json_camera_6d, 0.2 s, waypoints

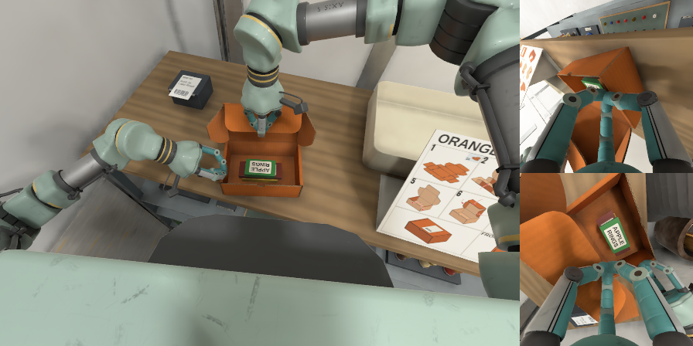R 7 -111 578, 0 50 87, -89 40 -22, 0, tips 0 -3 145, 5 5 147, -5 5 145. L -104 -5 641, 70 28 66, -71 35 61, 0, tips 0 3 137, 5 -3 144, -6 -3 143. Base. Head 5 60. Camera 1477, 0 -50 -87
{"right": {"position": [0.007, -0.111, 0.578], "rotation": [0.461, 0.769, -0.443, -0.887, 0.402, -0.225], "gripper": 0.000, "thumb": [0.000, -0.003, 0.145], "index": [0.005, 0.005, 0.147], "middle": [-0.005, 0.005, 0.145]}, "left": {"position": [-0.104, -0.005, 0.641], "rotation": [0.060, 0.894, -0.443, -0.711, 0.350, 0.610], "gripper": 0.000, "thumb": [0.000, 0.003, 0.137], "index": [0.005, -0.003, 0.144], "middle": [-0.006, -0.003, 0.143]}, "base": [0.000, 0.000, 0.000], "head": [0.095, 1.044]}

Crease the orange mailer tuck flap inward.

{"right": {"position": [0.005, -0.112, 0.556], "rotation": [0.461, 0.769, -0.442, -0.887, 0.402, -0.226], "gripper": 0.044, "thumb": [0.000, 0.025, 0.125], "index": [-0.030, -0.017, 0.112], "middle": [0.028, -0.016, 0.114]}, "left": {"position": [-0.104, -0.004, 0.642], "rotation": [0.059, 0.894, -0.445, -0.712, 0.350, 0.609], "gripper": 0.031, "thumb": [0.000, -0.012, 0.129], "index": [-0.026, 0.016, 0.115], "middle": [0.024, 0.015, 0.116]}, "base": [0.000, 0.000, 0.000], "head": [0.094, 1.044]}
